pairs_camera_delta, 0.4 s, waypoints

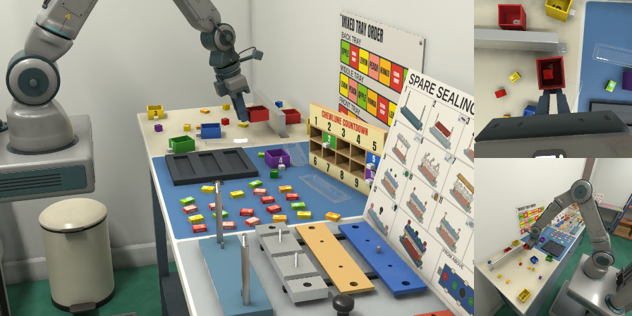R 15 -113 1677, 28 86 43, 36 32 -88, 13. Base. Camera 558, -3 -93 -36

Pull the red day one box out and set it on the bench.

position x=-4 y=+27 z=+29 rotation rx=+0.0 ry=+0.3 rz=+0.1 grip=-6 | base forward=+0 left=+0 turn_left=+0.0
